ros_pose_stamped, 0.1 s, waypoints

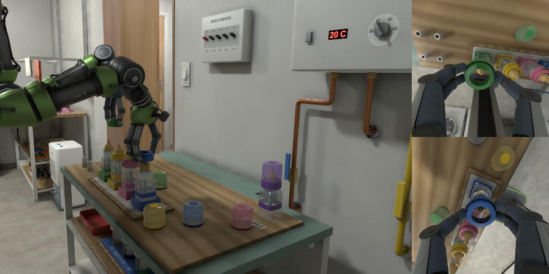R 399 -199 180, -1 -1 -100, -90 -44 1, 47, tips 0 -32 145, 12 32 147, -12 32 147. L 429 108 234, 1 1 -100, 4 -100 -1, 48, tips 0 33 145, 12 -32 146, -12 -32 147. Base. Camera 11 -1039 400, 57 80 -18, 81 -58 2
right_pose: {position: {x: 0.3995, y: -0.1987, z: 0.1796}, orientation: {x: 0.848, y: -0.529, z: -0.003, w: 0.005}}
right_gripper: {position: 0.0473}
right_thumb: {thumb_x: 0.0000, thumb_y: -0.0322, thumb_z: 0.1452}
right_index: {index_x: 0.0115, index_y: 0.0320, index_z: 0.1467}
right_middle: {middle_x: -0.0115, middle_y: 0.0325, middle_z: 0.1467}
left_pose: {position: {x: 0.4289, y: 0.1075, z: 0.2343}, orientation: {x: -1.000, y: -0.020, z: -0.004, w: 0.006}}
left_gripper: {position: 0.0477}
left_thumb: {thumb_x: 0.0000, thumb_y: 0.0327, thumb_z: 0.1453}
left_index: {index_x: 0.0115, index_y: -0.0320, index_z: 0.1465}
left_middle: {middle_x: -0.0115, middle_y: -0.0322, middle_z: 0.1466}
base: {forward: 0.0000, left: 0.0000, turn_left: 0.000}

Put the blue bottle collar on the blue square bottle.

right_pose: {position: {x: 0.3996, y: -0.1980, z: 0.1630}, orientation: {x: 0.848, y: -0.531, z: -0.002, w: 0.005}}
right_gripper: {position: 0.0329}
right_thumb: {thumb_x: 0.0000, thumb_y: -0.0243, thumb_z: 0.1436}
right_index: {index_x: 0.0115, index_y: 0.0254, index_z: 0.1457}
right_middle: {middle_x: -0.0115, middle_y: 0.0257, middle_z: 0.1458}
left_pose: {position: {x: 0.4016, y: 0.0994, z: 0.2090}, orientation: {x: -1.000, y: -0.018, z: 0.000, w: 0.005}}
left_gripper: {position: 0.0332}
left_thumb: {thumb_x: 0.0000, thumb_y: 0.0258, thumb_z: 0.1434}
left_index: {index_x: 0.0115, index_y: -0.0261, index_z: 0.1456}
left_middle: {middle_x: -0.0115, middle_y: -0.0252, middle_z: 0.1457}
base: {forward: -0.0001, left: 0.0003, turn_left: 0.000}
